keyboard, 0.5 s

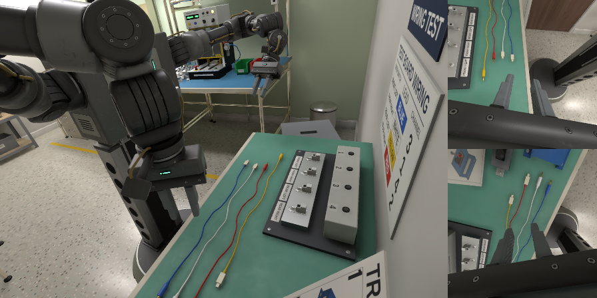R -119 297 296, -1 100 3, -100 0 -5, 30. L 86 295 853, -46 71 -54, -76 0 65, 30. Base. Camera 1309, -8 52 85, 99 15 0

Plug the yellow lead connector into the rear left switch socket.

R> d13 f37 s2 i5 q54 j4 L> d45 f23 w32 k4 q10 j2
